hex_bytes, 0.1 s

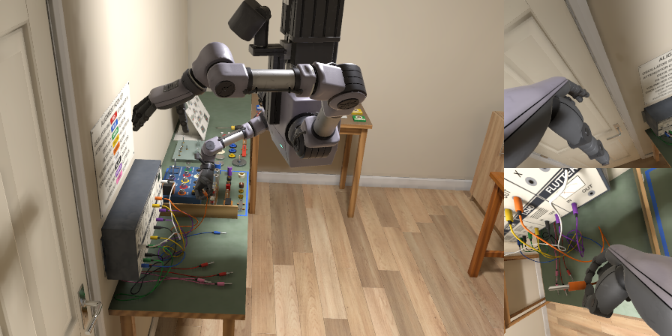R -147 1113 1829, 40 24 -88, -56 83 -3, 0, tips 14 38 107, 21 51 108, 5 45 63, -12 43 56, -28 40 51. L -203 483 1131, -17 98 14, 98 16 8, 96, tips 15 12 123, 26 -105 124, 5 -106 125, -16 -106 122, -40 -102 103. Base. Camera 2103, 2 47 88, 100 -4 0

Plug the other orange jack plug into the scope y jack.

86D7EA81C80A95B959FFF800800800800800800800800800800800800800800800800800800800800800000800800800800800800800800800800800800800800800800800800
